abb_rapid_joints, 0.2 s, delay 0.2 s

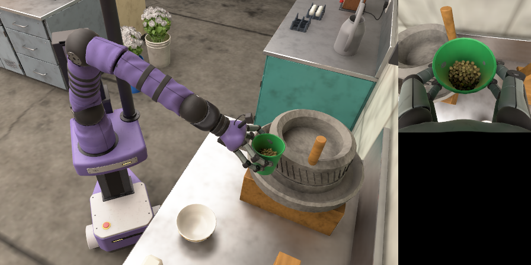R joints -13 21 34 98 36 10 38, 532 476 355, 43 73 -53, 86 -52 -2, 69, tips 18 -42 146, 18 43 146, -18 39 147, -18 -40 146. Torso joints 515. Camera 1016 97 1018, -67 24 -70, 33 94 1
MoveAbsJ [-12.9,21.4,33.5,97.9,35.7,10.4,38.0], vmax, fine, tool0;
g_MoveTo 68.8;
Set_thumb [18.4,-42.3,146.2];
Set_index [18.4,42.6,146.4];
Set_middle [-18.4,38.6,146.6];
Set_ring [-18.4,-40.3,146.3];
Set_torso [515.3];

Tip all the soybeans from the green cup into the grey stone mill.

MoveAbsJ [-21.6,21.7,28.8,86.7,32.1,22.9,45.5], vmax, fine, tool0;
g_MoveTo 54.0;
Set_thumb [18.4,-31.2,145.2];
Set_index [18.4,24.7,144.4];
Set_middle [-18.4,20.7,143.6];
Set_ring [-18.4,-22.1,143.5];
